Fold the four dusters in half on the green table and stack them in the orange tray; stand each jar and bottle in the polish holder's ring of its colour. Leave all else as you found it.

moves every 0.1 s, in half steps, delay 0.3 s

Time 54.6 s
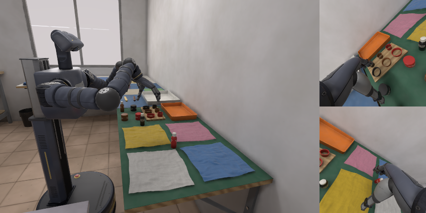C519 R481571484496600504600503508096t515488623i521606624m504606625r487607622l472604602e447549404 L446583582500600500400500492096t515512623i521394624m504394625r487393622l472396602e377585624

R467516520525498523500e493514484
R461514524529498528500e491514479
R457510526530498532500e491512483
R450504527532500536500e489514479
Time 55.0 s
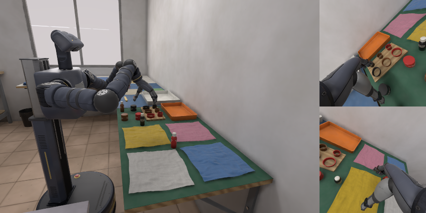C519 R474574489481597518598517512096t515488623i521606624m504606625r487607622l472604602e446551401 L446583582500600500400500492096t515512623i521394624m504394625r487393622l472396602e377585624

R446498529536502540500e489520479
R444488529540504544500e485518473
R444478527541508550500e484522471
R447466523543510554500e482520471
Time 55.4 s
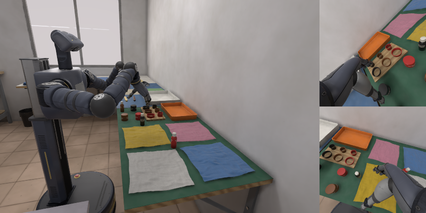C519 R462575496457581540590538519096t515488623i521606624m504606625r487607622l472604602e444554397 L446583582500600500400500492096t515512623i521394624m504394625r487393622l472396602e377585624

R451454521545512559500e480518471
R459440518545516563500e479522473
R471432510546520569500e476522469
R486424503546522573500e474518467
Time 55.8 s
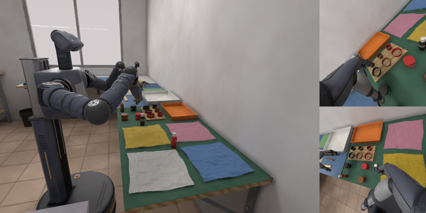C519 R450566503436541565571564530096t515488623i521606624m504606625r487607622l472604602e440558391 L446583582500600500400500492096t515512623i521394624m504394625r487393622l472396602e376584624

R502418494544524579500e472520466
R519418485544526583500e470524468
R537422476541528586500e470522470
R558426467541528592500e471516472
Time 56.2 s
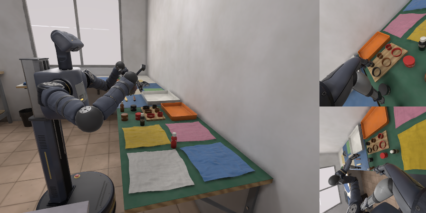C519 R446547504443480580536581546096t515488623i521606624m504606625r487607622l472604602e435563384 L446583582500600500400500492096t515512623i521394624m504394625r487393622l472396602e377585624

R576432464540528602500e475516477
R590442467542522616500e488520493
R596454471543514627500
R595472477545504631500
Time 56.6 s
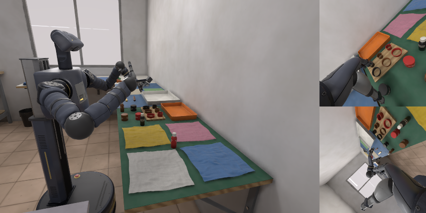C519 R460528497495431573491573568096t515488623i521606624m504606625r487607622l472604602e429566378 L446583582500600500400500492096t515512623i521394624m504394625r487393622l472396602e377585624

R587486485547496629500
R577502490547490627500
R566516494549486625500
R558530497549486623500
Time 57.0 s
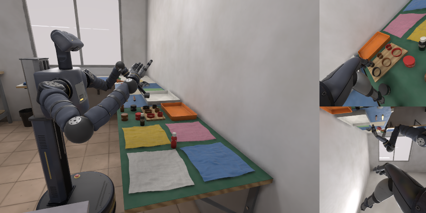C519 R484522491566443549449513585096t515488623i521606624m504606625r487607622l472604602e430570380 L446583582500600500400500492096t515512623i521394624m504394625r487393622l472396602e377585624

R550546499547486623500e513528527
R544564498545492625500e509520519
R536580494537500620500
R525590487526506610500
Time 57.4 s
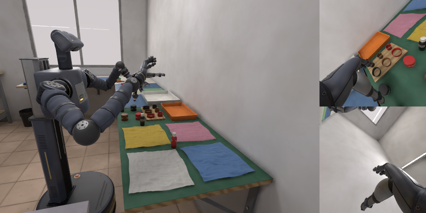C519 R498531490588505547466437570096t515488623i521606624m504606625r487607622l472604602e433576386 L446583582500600500400500492096t515512623i521394624m504394625r487393622l472396602e377585624

R513596483515510597500e498516506
R499594478507512587500e496514504
R487592477504512580500e496510502
R477584477500512574500e496506498
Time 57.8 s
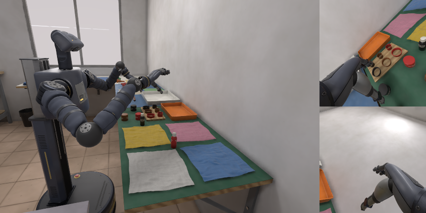C519 R503552488561561551533422553096t515488623i521606624m504606625r487607622l472604602e433579388 L446583582500600500400500492096t515512623i521394624m504394625r487393622l472396602e377585624

R469576476494510566500e496504498
R465566474489508555500e496502496
R466554470484506543500e498500498
R470544464478504533500e498496496
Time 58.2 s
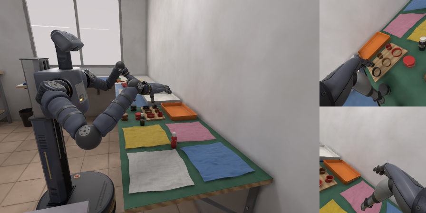C519 R496574482518586547577458548096t515488623i521606624m504606625r487607622l472604602e432582387 L446583582500600500400500492096t515512623i521394624m504394625r487393622l472396602e377585624

R474536461475502523500e498492494
R478528457473500513500e496492492
R480522457474496507500e496492492
R484516459474494505500e498490492
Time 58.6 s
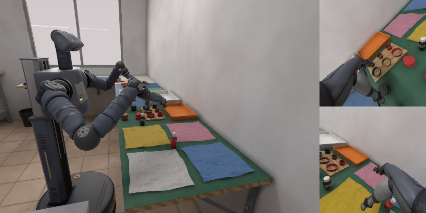C519 R489583475500594534585482549096t515488623i521606624m504606625r487607622l472604602e431581386 L446583582500600500400500492096t515512623i521394624m504394625r487393622l472396602e377585624

R488512465476496503500e500492496
R492510469480496501500
R495506476486496499500
R497502484490498499500
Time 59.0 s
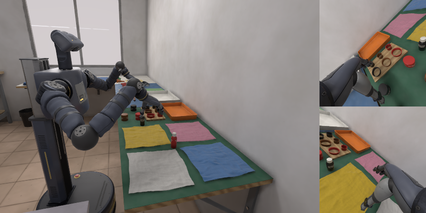C519 R485587465495599515584495554096t515488623i521606624m504606625r487607622l472604602e430580384 L446583582500600500400500492096t515512623i521394624m504394625r487393622l472396602e377585624

R496500492
R498500498
hold
hold
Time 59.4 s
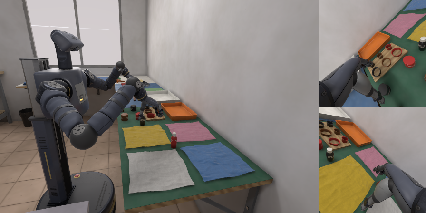C519 R484588461496600508583500555096t515488623i521606624m504606625r487607622l472604602e430578383 L446583582500600500400500492096t515512623i521394624m504394625r487393622l472396602e377585624

R500504500i500499500m500499500r500499500 L505500484t500499500i500501500m500501500r500501500e504482506
R500508500t500501500m500499500l500499501 L510500470500500498500m500501500r500502500l500501501e509466511
R500512500t500507502i500497501m500498500r500499500 L514498463t500493502i500504501m500503500e520466509
R500512500t500502501i500499501m500498500r500498500 L514500459498500498500t500499501i500501501r500502500l500502501e528478502
R500512500 L516500457e543496490
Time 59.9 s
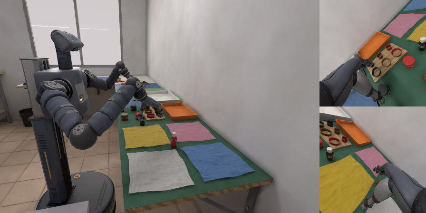C519 R485589461495600508583500555096t515488623i521605624m504606625r487606622l472604602e429579383 L446583580500600500400500492096t515511623i521395624m504394625r487394622l472396602e378581626

R500514500t500499500i500499500m500498500r500498500l500499501 L517502453t500501500i500501500m500502500r500502500l500501501e553502485
R500514500 L519500449498500498500t500499500e555494485
R500516500t500502501i500499500m500497500r500498500 L519500447t500497500i500502500m500503500r500503500e551486489
R500516500t500507502m500499500l500499501 L519502445t500492502i500504501m500502500r500502500l500502501e553484485
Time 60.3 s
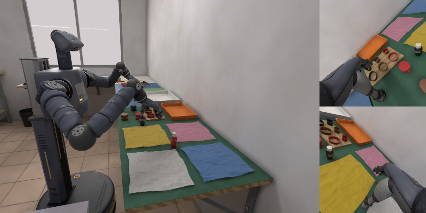C519 R484592461495600508583500555096t515490624i521602625m504604625r488604622l472603603e429580382 L450583571501600499400501492096t515509624i521397625m504397625r488396622l472398603e387578624

R500516500t500503500i500503499m500497500r500497500l500499501 L519504443498502498500t500497500i500503500m500503500r500503500l500502501e551482481
R500518500t500506501i500504499 L519504441t500492502i500506501e553482479
R500518498t500515502i500498500m500495500r500497500l500498501 L519504441t500501499i500502500m500503500r500503500l500501501e558486471
R500518498t500501500i500502499m500498500 L521504439498500498500t500500499e556486471
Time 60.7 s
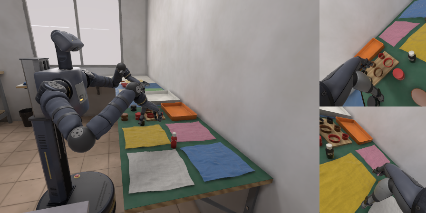C519 R485595461496600508583499555090t515494625i521596627m504602625r488602622l472601604e427581382 L454583559502600499400502492090t515505625i521400626m504399625r488399622l472400605e399575620

R498520500m500498500r500497500l500499500 L521506439i500501499m500503500r500504500l500501501e554488467
R498520500t500492497m500499500r500498500 L519506439498502500500t500500499e552484465
R500518500t500498499m500498500r500497500l500499500 L519506437496502500500t500493501i500504500m500504500r500504500l500503501e550486461
R500520500m500498500 L521506437t500496500i500502500e550490457
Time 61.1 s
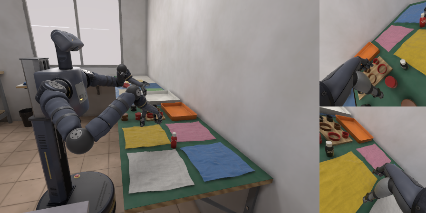C519 R485600461495600508583500555081t515500626i521594627m504598625r488599622l472597606e426583381 L459585544503600498400503493085t515503624i521404626m504403625r488402622l472402606e412572613

R500520500t500502500i500503498m500497500r500497500l499501500 L521508437498502500500t500490501i500506501r500503500l500501501e546484458
R500520500t500512501m500497500r500499500l499503499 L521508439498502500500t500499499i500502500m500502500e542486456
R500520500t500502500i500506498m500497500r500497500l499501500 L519508439496502498500t500493500i500505500m500503500r500503500l499500500e539498454
R500520500t500501500i501498498 L517510439t500482499i500510500m500507500
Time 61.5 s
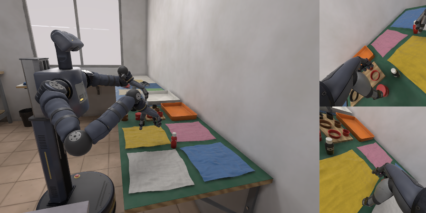C519 R485604461495600508583500555082t515498625i521595627m504596625r488596622l473593608e425585381 L464586529503600496400503494076t515498625i521408625m504406625r488406621l473408608e423568604

R500520500t500503500i500505499m500498500 L519512439498502500500t499500500i501500500m500501500r500504500l500503501
R500520500t501520500i500495501m500494500 L522518435498506502500t500494500i500504500m500504500
R500518500t500502499i500501498m500497500r500497500l500497501 L522526433496510502500t500507500i500499500m500503500r500504500l500503501
R500518502t500496499i500493498 L519532439496510504500
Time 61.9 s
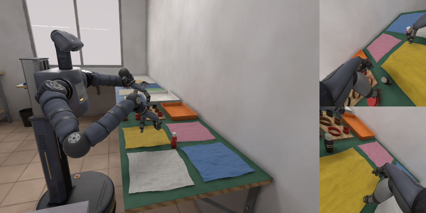C519 R485608461495600508583500555076t515502625i521594627m504593625r488593622l472594607e423586381 L468588518504600494400503495059t515486625i521415626m504411625r488409621l472408608e431569593

R498518502t499491499m500499500r500496500l500497501 L515536449498510504500t500503500r500503500l500502500
R498518500t500498500i500506500m500499500 L510538466498506502500m500501500
R500516500t500509500i500504501m500497500r500498500l500498501 L505540482l500501500
R500516500t500503500i500496500m500499500 L502542492t500495500i500502500m500501500
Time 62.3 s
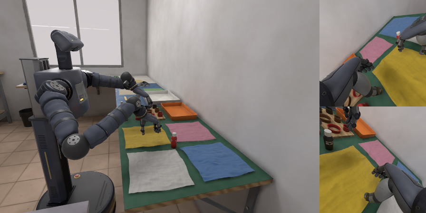C519 R485613461495600508583500555069t515506624i521590625m504589625r488590622l472591608e422588381 L473596502500600492400500503062t515491625i521415626m504414625r488413621l472411609e436573583

R500514500t500511500i500486500m500497500r500498500l501498500 L500544496t500501500i500499500l500501500e492520508
R500514500t500497500i500498499m500499500 L500548498t500495500i500502500m500502500e492518508
R500514500t500497500i500497500m500498500r500498500l500499500 L500548500t500502500i500500499m500501500
R500514500 L500548500
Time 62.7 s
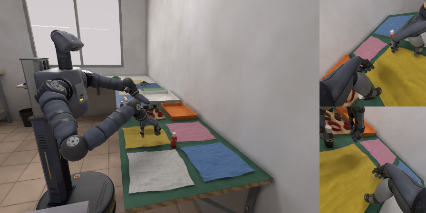C519 R485617461495600508583500555062t515511625i521588626m504587625r488588622l472589609e421589381 L474605499500600492400500504059t515489625i521416626m504415625r488414621l472413609e435577582

R500512500t500498500m500498500r500498500l500499500 L500546498i500499500
R500510500t500504500i500501500m500499500 L500542498
R500508500t500511499i500497500m500498500l500499500 L500538500
Rt500502500i500500499m500499500 L500522502
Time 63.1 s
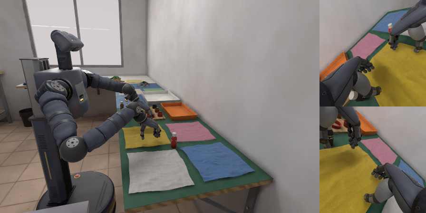C519 R485620461495600508583499555062t515509625i521586626m504585625r488586622l472588609e420591381 L474616499500600492400500504060t515490625i521416625m504416625r488414621l472413609e433583582

R498502502t500497500i500498500 L500506500
Rm500501500
Rt500496500
R500500500 L500500500
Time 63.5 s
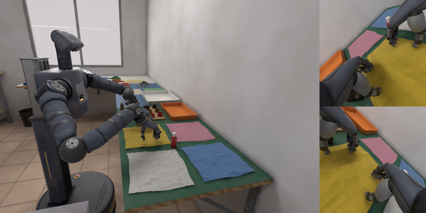C519 R485621461495600508583500555054t515515624i521584625m504584625r488585622l472587609e420591381 L474621499500600492400500504061t515491625i521415625m504416625r488414621l472413609e432585583

R500506500498500500500 L500506500
R500512500496500498500 L498512500502502498500
R498514500 L498516500504502498500
R498516500498500496500 L498516500504500498500
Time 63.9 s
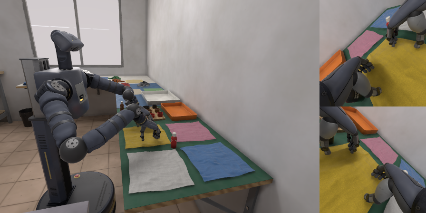C519 R485621461496600508583500555060t515510624i521584626m504585625r488585622l472587609e420591381 L474621499500600492400500504061t515491625i521415625m504416625r488414621l472413609e432586583

R498516500 L498514500504498498500
R498514500498500498500 L498514498
R500510500 L500512500
R500508500 L502510500
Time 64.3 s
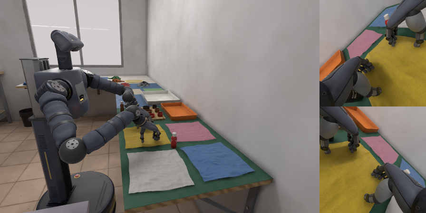C519 R484625461498600505583499556060t515510624i521584626m504585625r488585622l472587609e419593381 L474625499501600494400501504061t515491625i521415625m504416625r488414621l472413609e431587582

R500508500 L502506502
R500508500 L500506500
L500508500
hold
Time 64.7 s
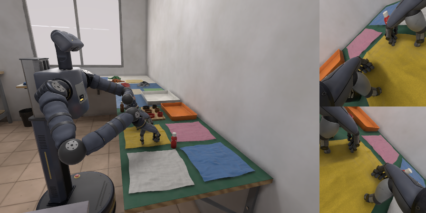C519 R484627461499600505583498555060t515509624i521584626m504585625r488585622l472587609e419593381 L474627499501600495400502504061t515491625i521415625m504416625r488414621l472413609e431588581

hold
Rt500505500i500499500m500499500r500495500l500495500 Lt500495500i500503500m500502500r500506500l500506500
R500506500t501517498i500492499m500495499 L500506500t501480498i500510499m500505499
Rt502533494i500484498m500491499 L500504500t503464493i499519498m500510499
R500504500t504547486i500477496m500486498r500497500l500497500 Lt504453485i499524495m500515497r500504500l500503500
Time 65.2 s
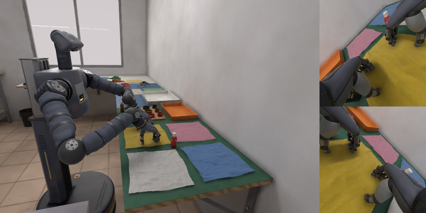C519 R484627461498600505583499555060t515510624i521584626m504584625r488583622l472584609e419593381 L474627499501600495400501504060t515491625i521417625m504416625r488417622l472417609e431588581

Rt503536488i500482496m500487498r500493500l500493500 Lt500509501i500495501m500499501r500499500l500498500
Rt499478504i500509501m500500501r500499500l500499500
Rt497463510i500518503m500507502r500503500l500503500 Lm500491503
Rm500511503 Lt499515502i501492501m500492502
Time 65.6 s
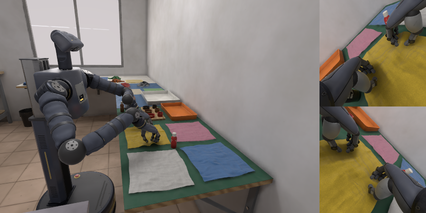C519 R484627461498600505583499556000t518552614i521561622m504572623r488577622l472578609e419593381 L474627499501600495400501504020t516463621i520431624m504426624r488421622l472419609e431588581

Rm500511502 Lt499511501i500498500m500495501
Rt499490501m500508501 Lt499510500
R500502500t499491501m500508501 L500500500t499509500m500496500
Rt499491500 Lt499509500
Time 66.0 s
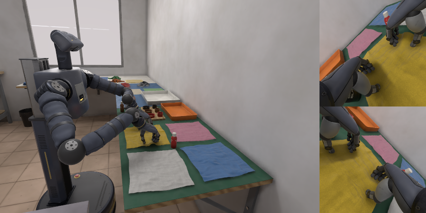C519 R484627461499600505583498555047t516518624i521580625m504579625r488581622l472582609e419593381 L474627499502600495400502504049t515483625i521419626m504419626r488419621l472417609e431588581

Rt500493500m499504501 Lt500503500m500498500
Rt500494500 Lt500497500
Rt500497500m499502500 Lt501496500m499500500
R502502500t500502500 Lm499501500
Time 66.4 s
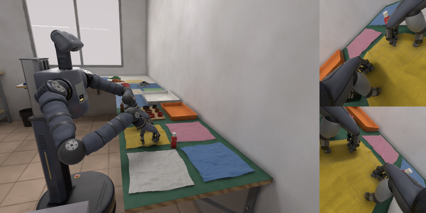C519 R484626461498600505583499555056t515511624i521580625m504583626r488581622l472582609e419593381 L474627499501600495400501504059t514491625i521419626m504417626r488419621l472417609e431588581

Rt500504500m500501500 L502502500t500498500m500502500
R502504500t500505500m500500501 Lm500503500
Rt500505500 L500504500
Rt500506500m500499501 Lt500498500
R502506500m500499500
Rm500499500 Lm501502500
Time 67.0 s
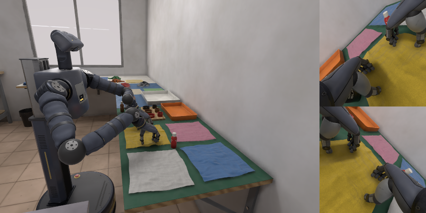C519 R484627461499600505583498556057t515510624i521580625m504583626r488581622l472582609e419593381 L474627499501600495400502504055t515488625i521419626m504418626r488419621l472417609e431588581

Rm500499500 Lt500497499m501503499
Rm500498500
Rt500504500
hold
Rm500497500 Lt500497500m500499500
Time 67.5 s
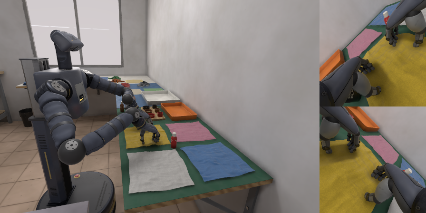C519 R484627461499600505583498556054t515513625i521580625m504582626r488581622l472582609e419593381 L474627499501600495400502504053t515488624i521419626m504420625r488419621l472417609e431588581

Rt500504499
Lm499499501
Rm500496499 Lm499499501
Lt500496501
Lm500498501
Rt500501500 L502502502
Rt500500501 Lm500498500
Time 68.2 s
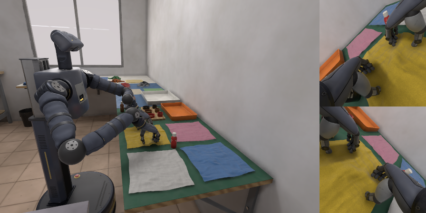C519 R484627461499600505583498556050t515515624i521580625m504580625r488581622l472582609e419593381 L474627499501600495400501504052t515486624i521419626m504421625r488419621l472417609e431588581

Rt500499501m500499501 Lt500498500
hold
Rt500498500 Lt500499500
Rm500501500
Rt500497500 Lm500501500
Rm500502500 Lt500499499
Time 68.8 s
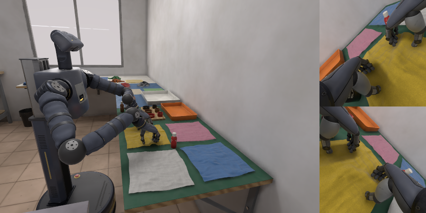C519 R484627461499600505583499556049t515516624i521580625m504579625r488581622l472582609e419593381 L474627499501600495400501504052t515486625i521419626m504420625r488419621l472417609e431588581

hold
Rt499496500
Rt499496501m500502501
Rt499495501m500503501 Lt499499500
hold
Rt499494500
hold
hold
Rt499494500m500503500
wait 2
Lt499500500
hold
Rm500501500
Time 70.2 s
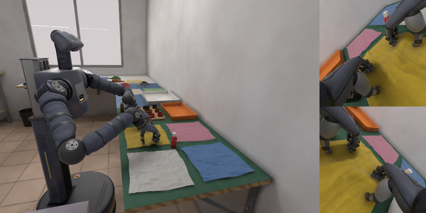C519 R484627461498600505583499555052t515514625i521580625m504582625r488581622l472582609e419593381 L474627499501600495400502504052t515487624i521419626m504420625r488419621l472417609e431588581

hold
Lt499500501m500499500
Rt500494500
Rm501500500
hold
Lt498500500m500501500
Rm500499501
hold
Rm499499500
Lt498501499
hold
Rt499498499
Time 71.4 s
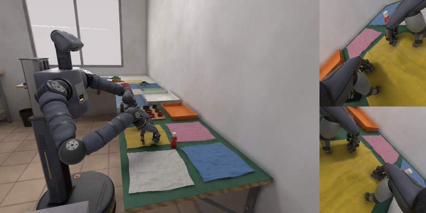C519 R485627461499600505583498555055t515511625i521580625m505581626r488581622l472582609e419593381 L474627499501600495400501504052t515486625i521419626m504420625r488419621l472417609e431588581

hold
Rt500499500
hold
Lm500499500
Rt500501500m500498500
hold
Rt500501500
hold
Rt500502500
hold
Rt500503501
Rm500497501 Lm500500501
Rt500504501
Lt498501501
Rm500498500
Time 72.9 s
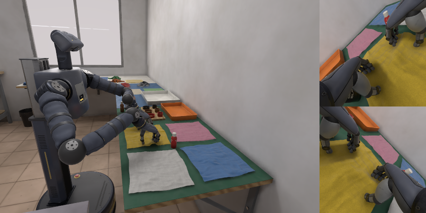C519 R484626461499600505583499556053t515512625i521580625m504580626r488581622l472582609e419593381 L474627499501600495400502504052t514487624i521419626m504420625r488419621l472417609e431588581

Rt500504499
Lt500501500
Rm500498499
hold
Lm500499500
Rm500499500 Lt501501500
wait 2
Rt501502500
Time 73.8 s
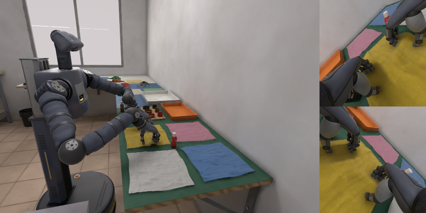C519 R484627461498600505583499556051t515514624i521580625m504580625r488581622l472582609e419593381 L474627499501600495400501504053t514487625i521419626m503419625r488419621l472417609e431588581

Lm499499500
Rt501501500m500501500 Lm499499499
hold
hold
Lt502501499m501500500
hold
hold
Lm500501501
Rt501500500
Lt501500501
Rm500501501 Lt500499501
Lt499499501
Rt500499501
Rm500502501 Lm500501500
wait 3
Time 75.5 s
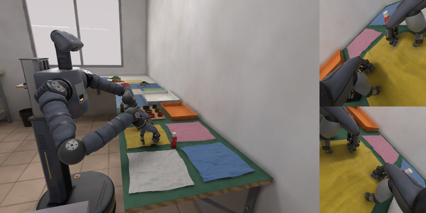C519 R484626461499600505583499556051t515514625i521580625m504580626r488581622l472582609e419593381 L474627499501600495400502504053t516487625i521419626m504419626r488419621l472417609e431588581

Lt499500500
Rm500503500
Rt500498499
hold
Lt499499499m500501499
hold
Rt500498500
hold
Lt499499500
Rt500498501 Lm500500501
Rm499502501
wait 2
Lt499500501m500499500
Rt501497500
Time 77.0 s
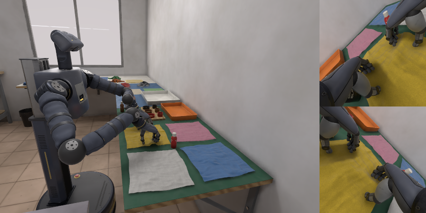C519 R484627461498600505583499556052t515514625i521580625m504581625r488581622l472582609e419593381 L474627499501600495400502504052t515486624i521419626m504420625r488419621l472417609e431588581

hold
Rm500502500
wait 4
Rm501501501
Lt500501500
hold
Rt500497500m500501500
hold
Lt500501499
hold
hold
hold
Rm500500501
hold
hold
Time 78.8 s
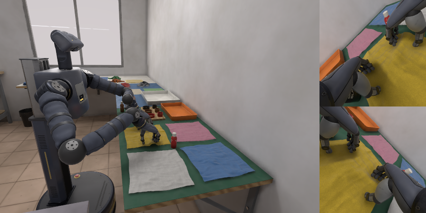C519 R485627461499600505583498555052t515513624i521580625m504580626r488581622l472582609e419593381 L474627499501600495400502504053t515487624i521419626m504420625r488419621l472417609e431588581

Rt500497500 Lt500500501
hold
Rm500501500
hold
Lt500501500
hold
hold
hold
hold
Rt499498500
hold
Rt499498501
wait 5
Rt500498499 Lt500502500
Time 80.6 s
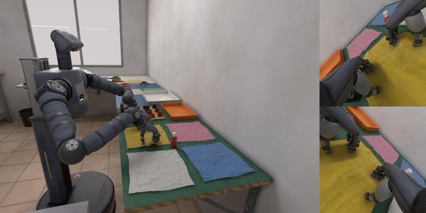C519 R484627461498600505583499555052t515513625i521580625m504581625r488581622l472582609e419593381 L474627499501600495400501504052t515487624i521419626m504420625r488419621l472417609e431588581

hold
hold
hold
Rm499500500
hold
hold
hold
Rm500499500
hold
Rt500499501
hold
Rm501499501
hold
hold
hold
Rm500501500
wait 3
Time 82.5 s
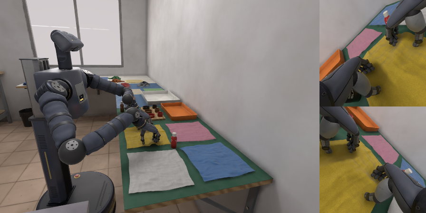C519 R484627461499600505583499555052t515513624i521580625m504580625r488581622l472582609e419593381 L474627499501600495400502504053t515487624i521419626m505420626r488419621l472417609e431588581

Rt499499499 Lm501500501
hold
Rm500501499
hold
Lm500499500
hold
Rm500500501 Lt499501500
Rt500499501
Lm499499500
Rm500500501
Lt499501500
hold
Lm500499500
hold
hold
hold
Lt500501500
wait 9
Rt500498499
Rm501500500
hold
hold
Rm500501500
hold
Rt499500501 Lt500501501
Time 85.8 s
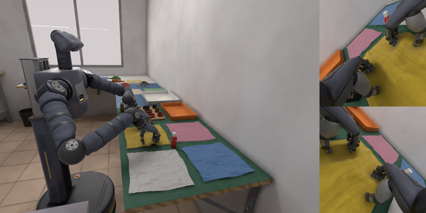C519 R484627461499600505583498555052t515513624i521580625m504581625r488581622l472582609e419593381 L474627499501600495400501504053t515487625i521419626m504419625r488419621l472417609e431588581

Lm501499501
hold
hold
Lm500500499
hold
Lt500502499
hold
hold
Rm499500501
hold
hold
Rt500499500 Lt500501500
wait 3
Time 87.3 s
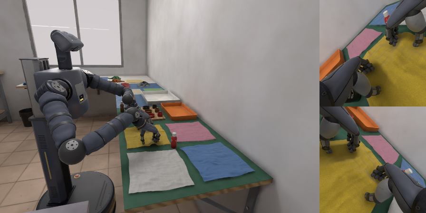C519 R484627461499600505583499555052t515513624i521580625m504580625r488581622l472582609e419593381 L474627499501600495400501504053t515487625i521419626m504419625r488419621l472417609e431588581

hold
Rm501501500
Lt500501501
hold
hold
Rt500499500
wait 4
Lt500502500
Rm499500500
hold
Lt500502499
hold
hold
hold
Lm499501501
hold
hold
Lt500500501
Lt500499501
Rm501500501
